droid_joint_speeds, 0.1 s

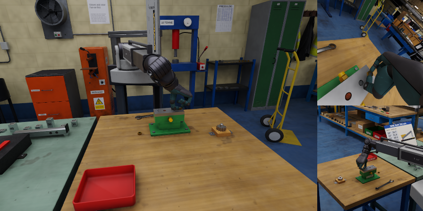R joints -28 87 195 36 -93 -100, 566 395 94, 1 0 -100, -62 79 -1, 0, tips 17 34 104, 19 61 104, 7 32 69, -8 28 65, -17 31 56. Torso joints 709. Base. Camera 1295 414 394, -92 -15 -36, -15 99 -2

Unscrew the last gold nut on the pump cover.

[-0.03, 0.00, 0.053, -0.09, -0.30, -0.42, 1.00, 0.000, 0.000, 0.000, 0.000, 0.000, 0.000, 0.000, 0.000, 0.000, 0.000, 0.000, 0.000, 0.000, 0.000, 0.000, 0.000, 0.000, 0.000, 0.00]
